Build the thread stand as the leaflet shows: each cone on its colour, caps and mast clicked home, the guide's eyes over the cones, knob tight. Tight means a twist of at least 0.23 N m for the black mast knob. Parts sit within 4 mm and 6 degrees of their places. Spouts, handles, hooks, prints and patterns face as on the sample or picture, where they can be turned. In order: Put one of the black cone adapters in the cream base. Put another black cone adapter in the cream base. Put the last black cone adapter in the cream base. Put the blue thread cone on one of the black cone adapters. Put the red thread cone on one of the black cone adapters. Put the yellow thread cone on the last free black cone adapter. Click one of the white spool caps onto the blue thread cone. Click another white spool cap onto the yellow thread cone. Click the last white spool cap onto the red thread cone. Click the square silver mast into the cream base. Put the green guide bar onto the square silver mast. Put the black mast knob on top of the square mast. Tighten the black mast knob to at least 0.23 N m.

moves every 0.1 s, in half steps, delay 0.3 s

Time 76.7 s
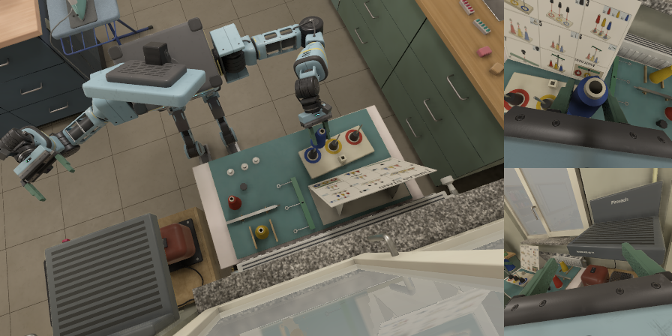C572 R334708305574507433433503426110e278774369 L553763357529567432408500461045e547743469

L500586500
L498586501
L498578501
L498566501
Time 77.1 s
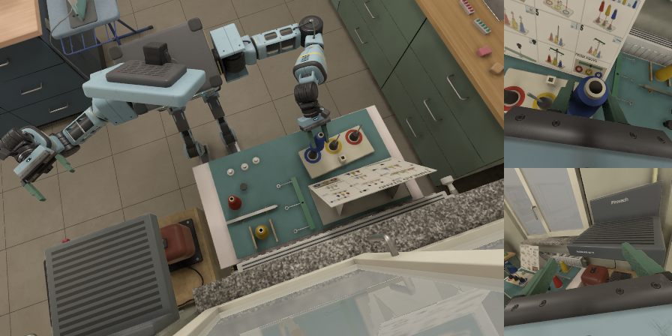C572 R334708305574507433433503426110e278774369 L553774357529567432408500461045e547744470

L500554500
L500544500
L498538501
L498532501
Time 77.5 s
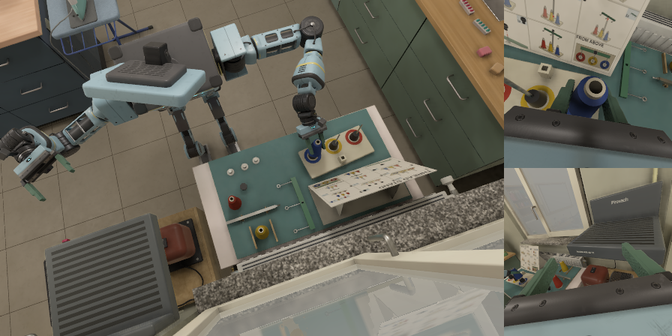C572 R334708305574507433433503426110e278774369 L553791357529567432408500461045e547746470

L500524500
L501512502
L501504502
L500500500
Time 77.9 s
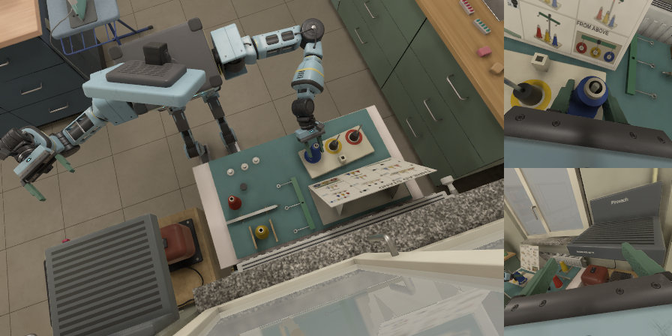C572 R334708305574507433433503426110e278774369 L553800357529567432408500461045e547747469

L500500500501500502500
hold
hold
L500500500500500500517
